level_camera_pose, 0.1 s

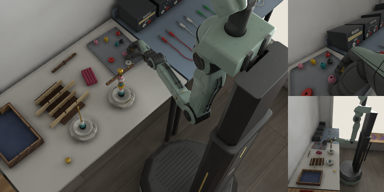R -50 1695 1298, -71 69 16, 22 0 98, 22, tips 20 28 149, 20 84 150, 8 53 89, -13 48 79. Base. Camera 1726, 2 85 52, 100 -2 0
R488924575429569516522500598022t500500500i500500500m500500500r500500500 B500500500

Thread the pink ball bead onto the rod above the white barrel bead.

R485926575429569516522500598022m500499500
